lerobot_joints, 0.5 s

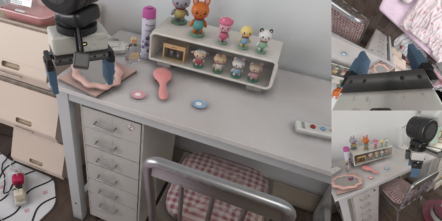R joints -38 8 18 101 0 53 38, 625 478 274, 0 0 -100, 0 100 0, 94. Camera 74 593 618, 70 -39 -60, -43 -90 8
{"j1.pos": -38.3, "j2.pos": 8.4, "j3.pos": 17.9, "j4.pos": 100.7, "j5.pos": 0.0, "j6.pos": 53.0, "j7.pos": 38.3, "grip.pos": 100}

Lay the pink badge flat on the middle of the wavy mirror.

{"j1.pos": -36.4, "j2.pos": 9.2, "j3.pos": 18.3, "j4.pos": 100.4, "j5.pos": 0.0, "j6.pos": 52.1, "j7.pos": 36.4, "grip.pos": 70}
